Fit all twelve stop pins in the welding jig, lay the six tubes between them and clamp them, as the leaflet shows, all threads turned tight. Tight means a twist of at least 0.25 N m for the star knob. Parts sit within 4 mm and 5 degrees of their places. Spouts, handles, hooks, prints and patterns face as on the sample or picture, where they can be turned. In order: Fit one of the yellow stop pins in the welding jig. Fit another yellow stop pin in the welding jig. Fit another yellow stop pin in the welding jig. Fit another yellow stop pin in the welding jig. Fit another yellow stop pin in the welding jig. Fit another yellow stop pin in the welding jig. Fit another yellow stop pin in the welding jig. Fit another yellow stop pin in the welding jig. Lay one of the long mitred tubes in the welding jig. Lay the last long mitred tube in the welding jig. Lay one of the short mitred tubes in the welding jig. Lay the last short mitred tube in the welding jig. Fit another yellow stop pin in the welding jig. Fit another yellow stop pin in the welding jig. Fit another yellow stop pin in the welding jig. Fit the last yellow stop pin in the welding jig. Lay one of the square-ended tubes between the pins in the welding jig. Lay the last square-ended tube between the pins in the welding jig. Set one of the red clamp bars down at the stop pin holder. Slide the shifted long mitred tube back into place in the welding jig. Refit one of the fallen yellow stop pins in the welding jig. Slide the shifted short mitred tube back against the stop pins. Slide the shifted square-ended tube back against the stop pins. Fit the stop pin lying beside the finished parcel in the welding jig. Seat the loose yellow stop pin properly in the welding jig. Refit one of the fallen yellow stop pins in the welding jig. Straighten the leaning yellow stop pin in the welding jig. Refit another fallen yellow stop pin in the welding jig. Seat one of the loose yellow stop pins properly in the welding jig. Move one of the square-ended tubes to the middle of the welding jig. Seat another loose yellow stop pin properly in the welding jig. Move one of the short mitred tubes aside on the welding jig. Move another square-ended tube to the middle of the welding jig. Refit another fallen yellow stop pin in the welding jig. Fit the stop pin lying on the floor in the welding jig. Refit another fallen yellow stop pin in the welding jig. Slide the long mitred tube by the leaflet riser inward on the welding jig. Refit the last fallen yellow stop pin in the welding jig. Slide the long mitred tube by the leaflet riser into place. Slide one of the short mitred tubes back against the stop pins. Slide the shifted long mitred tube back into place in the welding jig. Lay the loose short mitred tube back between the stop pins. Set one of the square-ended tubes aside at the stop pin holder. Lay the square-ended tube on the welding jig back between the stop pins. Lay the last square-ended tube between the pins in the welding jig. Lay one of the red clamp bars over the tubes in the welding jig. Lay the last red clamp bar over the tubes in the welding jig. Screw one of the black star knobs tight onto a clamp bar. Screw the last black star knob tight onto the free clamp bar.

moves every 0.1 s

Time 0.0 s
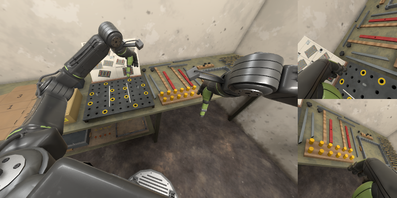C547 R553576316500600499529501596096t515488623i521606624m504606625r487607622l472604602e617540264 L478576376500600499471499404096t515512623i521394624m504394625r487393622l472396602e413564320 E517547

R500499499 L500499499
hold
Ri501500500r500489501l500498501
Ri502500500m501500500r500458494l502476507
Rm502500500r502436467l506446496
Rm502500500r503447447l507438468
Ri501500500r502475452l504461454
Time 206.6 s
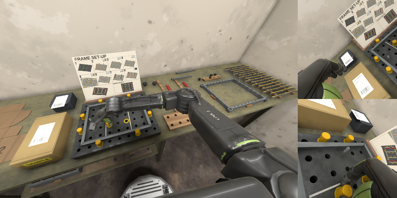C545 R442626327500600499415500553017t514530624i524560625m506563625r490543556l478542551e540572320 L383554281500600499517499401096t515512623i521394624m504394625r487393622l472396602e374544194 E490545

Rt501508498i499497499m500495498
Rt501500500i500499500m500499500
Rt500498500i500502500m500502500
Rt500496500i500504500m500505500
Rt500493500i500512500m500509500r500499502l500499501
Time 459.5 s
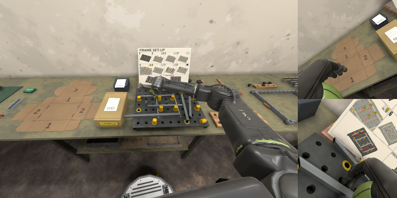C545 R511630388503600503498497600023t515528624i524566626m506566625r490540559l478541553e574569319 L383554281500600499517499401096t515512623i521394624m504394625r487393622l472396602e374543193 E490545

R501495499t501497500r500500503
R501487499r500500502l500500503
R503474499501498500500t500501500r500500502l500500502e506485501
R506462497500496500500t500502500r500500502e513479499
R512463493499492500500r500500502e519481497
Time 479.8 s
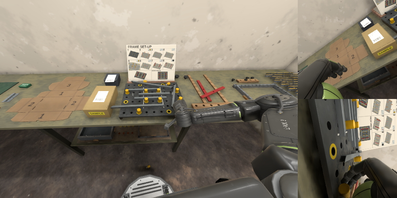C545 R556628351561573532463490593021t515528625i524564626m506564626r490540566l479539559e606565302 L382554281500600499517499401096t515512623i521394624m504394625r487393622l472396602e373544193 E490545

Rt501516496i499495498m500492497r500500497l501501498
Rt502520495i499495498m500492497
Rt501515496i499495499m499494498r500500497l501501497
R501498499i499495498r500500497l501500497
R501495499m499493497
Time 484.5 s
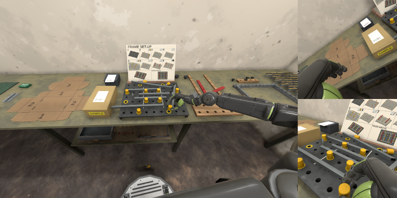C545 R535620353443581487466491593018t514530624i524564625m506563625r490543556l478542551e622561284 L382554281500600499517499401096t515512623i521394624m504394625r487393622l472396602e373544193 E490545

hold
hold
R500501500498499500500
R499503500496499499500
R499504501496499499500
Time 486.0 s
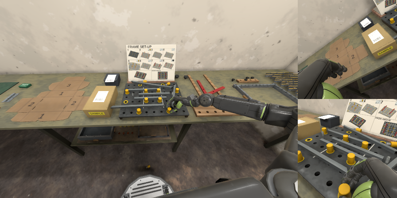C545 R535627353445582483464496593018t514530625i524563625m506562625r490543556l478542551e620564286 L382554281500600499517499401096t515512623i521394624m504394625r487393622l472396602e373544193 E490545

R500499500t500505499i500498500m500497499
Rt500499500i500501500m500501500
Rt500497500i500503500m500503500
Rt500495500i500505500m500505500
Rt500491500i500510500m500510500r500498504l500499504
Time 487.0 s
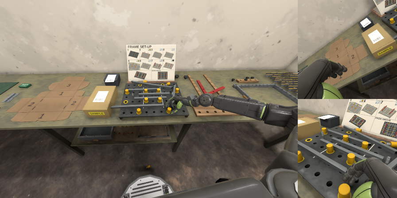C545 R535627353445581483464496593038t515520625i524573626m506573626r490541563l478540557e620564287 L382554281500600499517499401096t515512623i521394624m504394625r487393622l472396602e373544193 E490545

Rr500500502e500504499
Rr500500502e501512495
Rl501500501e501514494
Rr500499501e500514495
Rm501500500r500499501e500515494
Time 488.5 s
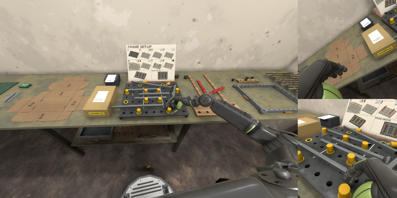C545 R535627353445581483464496593038t515520625i524573626m507573626r490540566l479540559e616589278 L382554281500600499517499401096t515512623i521394624m504394625r487393622l472396602e373544193 E490545

Re487527493
Re484528493
Re482528493
R500495500e482524495
R500488500e488513500
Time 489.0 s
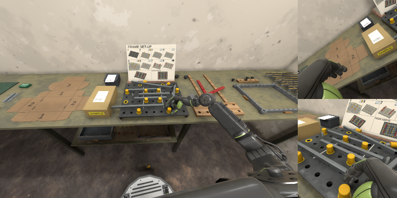C545 R535626353444581483464496593038t515520625i524573626m507573626r490540566l479540559e607603274 L382554281500600499517499401096t515512623i521394624m504394625r487393622l472396602e373544193 E490545

R501477499
R503466498
R510464491
R523475477500500498500
R534487466500500497500
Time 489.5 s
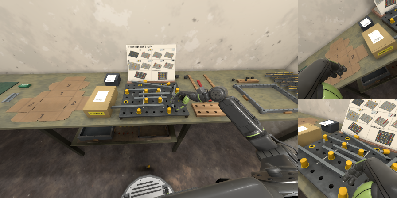C545 R540612348446582483465496593038t515520625i524573626m507573626r490540566l479540559e613598272 L382554281500600499517499401096t515512623i521394624m504394625r487393622l472396602e374544193 E490545

R539494461500499496500e531477458
R540497460500499496500e525481453
R539498460500499496500e515491451
R538498461500499496500e505503451 L500499500
R539499461500499496500
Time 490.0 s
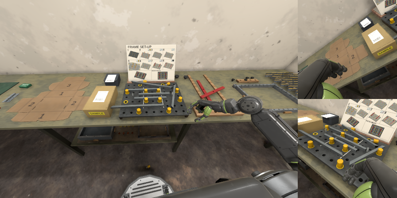C545 R560610328452586484464497593038t515520625i524573626m507573626r490540566l479540559e623592248 L382554281500600499517499401096t515512623i521394624m504394625r487393622l472396602e373544194 E490545

R541500460500499495500
R541502460500499495500
R538509461500500495500
R532523464500501494500
R524537470501502494500
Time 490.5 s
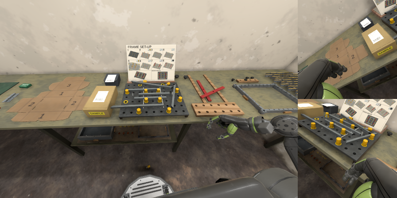C545 R580614307460591485464499593038t515520625i524573626m507573626r490540566l479540559e615599224 L382553281500600499517499401096t515512623i521394624m504394625r487393622l472396602e373544194 E490545

R512547481501502494500
R501553491501503494500
R495556497501504494500
R492557499501504494500
R491556500502503494500
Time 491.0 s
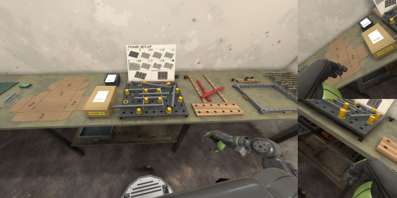C545 R582642301469595489470501595038t515520625i524573626m507573626r490540566l479540559e602606211 L382554281500600499517499401096t515512623i521394624m504394625r487393622l472396602e373544194 E490545

R490555501502504494500
R489556502502504494500e480512495
R487554504502504494500
R486554505502505494500
R485554507501505494500
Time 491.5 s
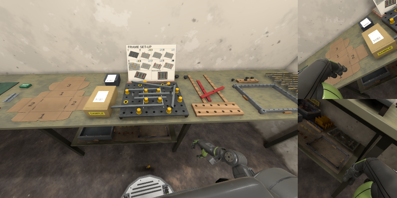C545 R575675303480598495478501597038t515520625i524573626m507573626r490540566l479540559e590614209 L382554281500600499517499401096t515512623i521394624m504394625r487393622l472396602e373544194 E490545

R484554508501505494500
R482552509502506494500
R481552510501506494500e473517514
R480551512501506494500e481515519
R479551513501506494500e483514522
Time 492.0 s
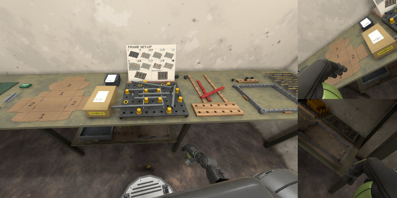C545 R565704308490600498488501599038t515520625i524573626m507573626r490540566l479540559e576624216 L382554281500600499517499401096t515512623i521394624m504394625r487393622l472396602e374544194 E490545

R478550513501506494500e478515525
R479548514501506493500e467515528
R481542513501505494500e461514527
R484532509500504496500e466510523
R491520505
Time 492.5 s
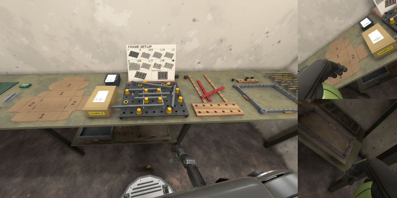C545 R556725314499600499497501600038t515520625i524573626m507573626r490540566l479540559e561631230 L382554281500600499517499401096t515512623i521394624m504394625r487393622l472396602e374544194 E490545

R497508502500501499500
hold
hold
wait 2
R501500501
hold
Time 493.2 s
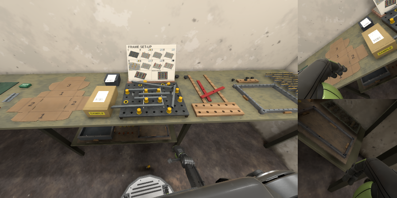C545 R555727314500600499497501600038t515520625i524573626m507573626r490540566l479540559e559632232 L383554281500600499517499401096t515512623i521394624m504394625r487393622l472396602e374544194 E490545

R501501501
R501501501
R501500501
hold
hold
B499503507
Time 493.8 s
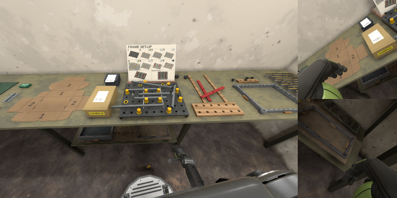C545 R556727314500600499497501600038t515520625i524573626m507573626r490540566l479540559e559632232 L382554281500600499517499401096t515512623i521394624m504394625r487393622l472396602e374544194 E490545

B496508521
B492515538
B488521552
B486526561
B485528567
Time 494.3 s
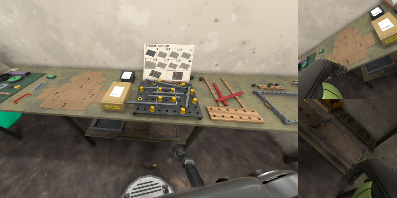C545 R555727314500600499497501600038t515520625i524573626m507573626r490540566l479540559e558632232 L382554281500600499517499401096t515512623i521394624m504394625r487393622l472396602e373544193 E490545

B485528568
B486525564
B488522555
B490517542
B494510526
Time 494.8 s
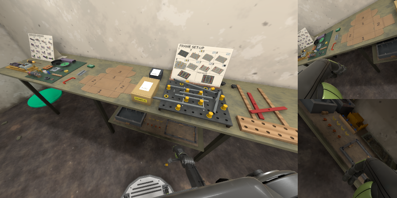C545 R556727315500600499497501600038t515520625i524573626m507573626r490540566l479540559e560632233 L383554281501600499517499401096t515512623i521394624m504394625r487393622l472396602e374544195 E490545

hold
hold
hold
hold
hold
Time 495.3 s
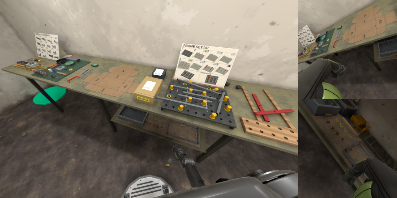C545 R555727314500600499497501600038t515520625i524573626m507573626r490540566l479540559e558632232 L383554281500600499517499401096t515512623i521394624m504394625r487393622l472396602e373544194 E490545

hold
hold
hold
hold
hold
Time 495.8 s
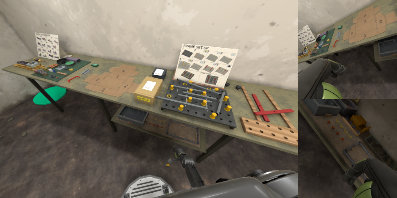C545 R556727314500600499497501600038t515520625i524573626m507573626r490540566l479540559e559632232 L383554281500600499517499401096t515512623i521394624m504394625r487393622l472396602e374544194 E490545

hold
R500502500 L501501501
R500505500e499505500 L501504501e500505499
R501509501e500510499 L501508501e500510500
R501512500e500514498 L501512500e500514501
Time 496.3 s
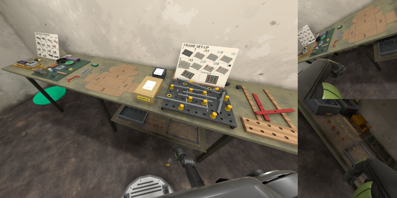C545 R556727314500600499497501600038t515520625i524573626m507573626r490540566l479540559e559632233 L382554281500600499517499401096t515512623i521394624m504394625r487393622l472396602e374543194 E490545

R501514500e500516499 L501514500e500517500
R500518500e499519499 L501517501e500519500
R500521501e499522500 L501521501e500521500
R500524501e500522501 L501523501e501522499
R500526501e501522504 L501525501e502522496
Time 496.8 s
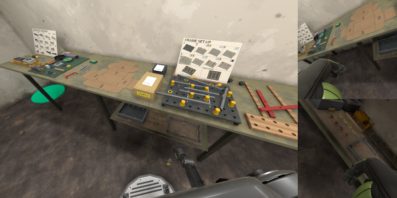C545 R555727315500600499497501600038t515520625i524573626m507573626r490540566l479540559e559632233 L382554281500600499517499401096t515512623i521394624m504394625r487393622l472396602e374543193 E490545

R501526500e500521504 L501525501e502521496
R501523500e500521501 L501522501e501520498
R500520501e500521499 L501519501e500521500
R500519500e499521499 L501519501e500521501
R500520500e499520499 L501520502e500521500
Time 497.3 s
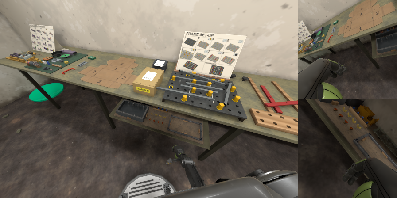C545 R556728315500600499497501600038t515520625i524573626m507573626r490540566l479540559e559632234 L382555281500600499517499401096t515512623i521394624m504394625r487393622l472396602e374543193 E490545

R500522500e500521500 L501521502e500521499
R501522501e500521501 L501521501e500521499
R501521501e500521500 L501520501e500521500
R500519501e500521499 L501518501e500521501
R500520500e500521499 L501520501e500521500
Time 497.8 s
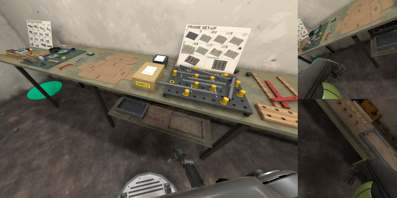C545 R556728315500600499497501600038t515520625i524573626m507573626r490540566l479540559e559632234 L382555281500600499517499401096t515512623i521394624m504394625r487393622l472396602e374543193 E490545

R500521500e499521499 L501520501e500521500
R500521500e499521499 L501520502e500521500
R500521501e500521500 L501521502e500521500
R501522500e500521500 L501521501e500521499
R501520501e500521500 L500519501e500521500
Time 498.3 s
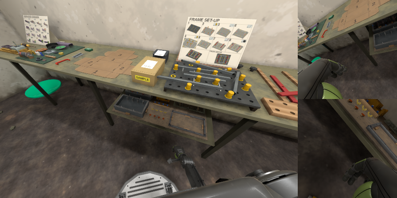C545 R556729315500600499497501600038t515520625i524573626m507573626r490540566l479540559e559632234 L383555281500600499517499401096t515512623i521394624m504394625r487393622l472396602e374543193 E490545

R500519500e500521499 L500519501e500521500
R500522500e500521500 L501521501e500521499
R500522500e500521500 L501521501e500521499
R500520501e499521500 L501519502e500521500
R500520501e499521499 L501519502e500521500
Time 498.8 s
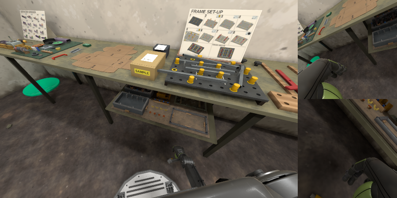C545 R555729315500600499497501600038t515520625i524573626m507573626r490540566l479540559e559632234 L382555281500600499517499401096t515512623i521394624m504394625r487393622l472396602e374543193 E490545

R500521500e500521500 L501521501e500521499
R500521500e500520500 L501520501e501521499
R501520500e500520499 L501518501e500520500
R500520501e500521499 L501519501e500520499
R500521500e500521499 L500521501e501521499
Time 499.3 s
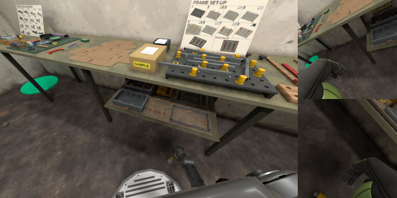C545 R556728315500600499497501600038t515520625i524573626m507573626r490540566l479540559e559633234 L383555281500600499517499401096t515512623i521394624m504394625r487393622l472396602e374545193 E490545

R500522500e500521500 L500521501e500521499
R501521500e500521500 L501520501e500521499
R500520501e500521499 L501520501e500521500
R500521500e499521499 L501520501e500521500
R500522500e499521500 L501521502e500521499
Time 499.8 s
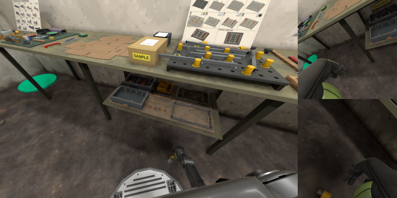C545 R555728315500600499497501600038t515520625i524573626m507573626r490540566l479540559e559632234 L382555281500600499517499401096t515512623i521394624m504394625r487393622l472396602e374543193 E490545

R500521500e500521500 L501520501e500520499
R500520501e500521499 L500520501e500521499
R500521500e500522499 L500520501e500522499
R500521500e500522499 L501521501e500522500
R500520500e500521499 L501519501e500522500
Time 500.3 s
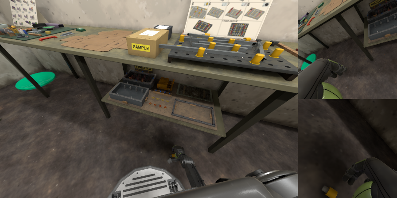C545 R555728315500600499497501600038t515520625i524573626m507573626r490540566l479540559e559633234 L382555281500600499517499401096t515512623i521394624m504394625r487393622l472396602e374545193 E490545

R501518500e499520497 L501517501e499521502
R501514500e499519496 L501513501e498520503
R500511500e500514497 L501510501e499515502
R500507500e500508499 L500506501e500508500
R500504500e500503500 L500503501e501503499
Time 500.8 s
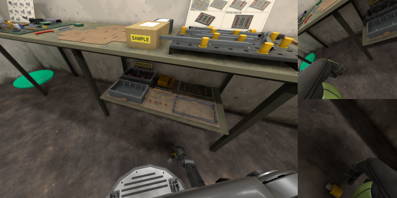C545 R556727315500600499497501600038t515520625i524573626m507573626r490540566l479540559e559632232 L382553281500600499517499401096t515512623i521394624m504394625r487393622l472396602e373544194 E490545

hold
hold
hold
R501507503
R502514506
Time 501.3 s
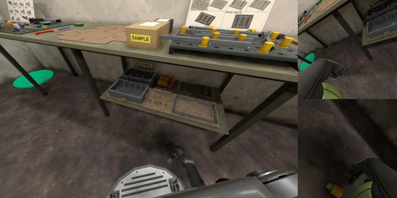C545 R556729316500600499497501600038t515520625i524573626m507573626r490540566l479540559e559632234 L382554281500600499517499401096t515512623i521394624m504394625r487393622l472396602e373544194 E490545

R502519509500499500500
R502522510
R502522509
R501520505
R501518502
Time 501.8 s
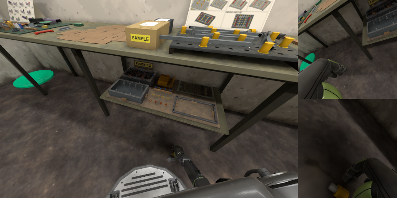C545 R556739319500600499496501600038t515520625i524573626m507573626r490540566l479540559e561632248 L382554281500600499517499401096t515512623i521394624m504394625r487393622l472396602e373544194 E490545

R500516500
R500512500
R500508500
hold
hold
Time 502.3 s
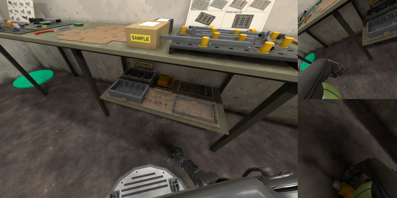C545 R557744319500600499496501600038t515520625i524573626m507573626r490540566l479540559e562631258 L382554281500600499517499401096t515512623i521394624m504394625r487393622l472396602e373544194 E490545

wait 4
R499501500
hold
hold
R500500500t500501500
Rt500507500i500493500m500494500
R501500500t500513500i500487500m500487500
